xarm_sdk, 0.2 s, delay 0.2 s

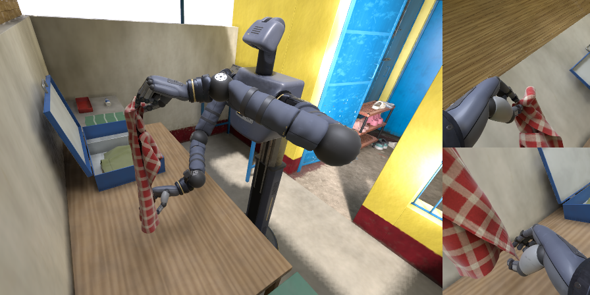R 608 96 167, 73 49 -47, 62 -77 15, 28, tips 15 26 124, 21 68 125, 4 69 125, -12 68 121, -27 72 109. L 587 113 580, 64 -29 -71, -65 29 -71, 0, tips 16 -40 123, 17 -55 125, 7 -45 63, -10 -43 56, -22 -42 51. Base. Camera 714 687 806, -49 -70 -52, -84 53 7
right.set_servo_cartesian([607.6, 95.7, 166.5, 162.1, -60.5, 54.3])
right.set_gripper_position(245)
right.move_thumb(15.3, 25.6, 124.3)
right.move_index(20.6, 67.6, 125.4)
right.move_middle(3.9, 69.0, 125.5)
right.move_ring(-12.4, 68.3, 121.5)
right.move_little(-27.4, 72.0, 109.4)
left.set_servo_cartesian([587.3, 112.5, 580.4, -135.1, -0.2, -114.0])
left.set_gripper_position(0)
left.move_thumb(15.7, -40.4, 123.1)
left.move_index(16.6, -55.1, 124.6)
left.move_middle(6.9, -44.6, 63.0)
left.move_ring(-10.1, -42.7, 55.7)
left.move_little(-21.9, -42.0, 50.7)
base.move(0.0, 0.0, 0.0)

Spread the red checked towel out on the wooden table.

right.set_servo_cartesian([607.9, 95.7, 167.1, 162.1, -60.5, 54.3])
right.set_gripper_position(114)
right.move_thumb(16.3, 37.8, 122.3)
right.move_index(20.6, 59.6, 124.4)
right.move_middle(3.9, 63.1, 124.5)
right.move_ring(-12.4, 64.6, 121.5)
right.move_little(-27.4, 67.0, 109.4)
left.set_servo_cartesian([587.3, 112.3, 580.6, -135.1, -0.2, -114.0])
left.move_thumb(18.9, -68.0, 109.1)
left.move_index(21.7, -27.4, 109.7)
left.move_middle(6.9, -44.4, 63.1)
left.move_ring(-10.6, -42.2, 56.2)
left.move_little(-21.5, -42.0, 50.7)
